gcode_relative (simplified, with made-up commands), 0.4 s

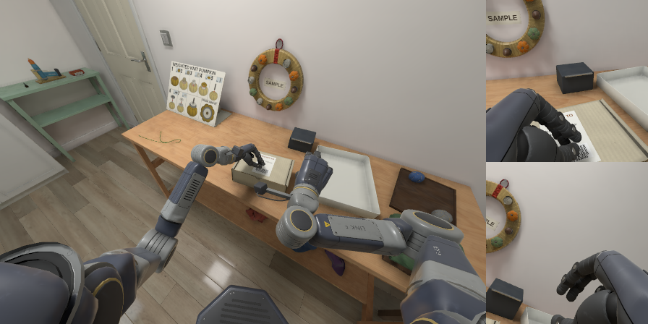R 484 -145 1022, 74 -20 -64, 56 -33 76, 23, tips 15 28 124, 24 66 126, 6 66 125, -10 41 66, -22 39 60. L 560 -3 929, 0 -64 -77, -94 26 -22, 0, tips 15 -40 124, 24 -52 126, 7 -52 125, -10 -41 61, -22 -40 55. Base. Camera 114 9 1398, 69 9 -72, 12 -99 0

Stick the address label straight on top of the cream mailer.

T1 G91 G1 X-3.6 Y-11.8 Z3.8 A0.0 B0.0 C0.0 S89.5
T1 M100 (thumb) -0.1 -25.9 0.3
T1 M100 (index) 0.1 25.1 0.2
T1 M100 (middle) 0.1 25.1 0.1
T2 G91 G1 X16.0 Y65.6 Z33.9 A0.0 B0.0 C0.0 S85.7
T2 M100 (thumb) -0.2 38.2 -0.7
T2 M100 (index) -2.0 -35.1 -0.9
T2 M100 (middle) -0.6 -37.8 -1.7
T2 M100 (ring) 0.1 1.4 3.2
T2 M100 (little) -0.1 -0.8 2.2
